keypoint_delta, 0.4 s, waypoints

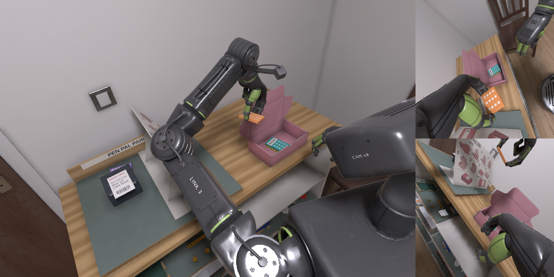R 335 656 609, -16 98 11, -84 -19 51, 40, tips 15 19 124, 24 74 125, 7 74 126, -10 40 66, -22 39 60. L 88 478 650, -22 96 -19, -57 -29 -77, 51, tips 14 -13 124, 23 -79 125, 6 -79 125, -10 -43 56, -22 -42 51. Base. Camera 785, -8 66 75, 99 12 0

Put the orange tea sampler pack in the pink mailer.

R501500500503501498496499502t500500500m500500500r500500500l500500500 L579586563520515531518496499t501488499i499507500m500505499r500501500l500500500 B500500500
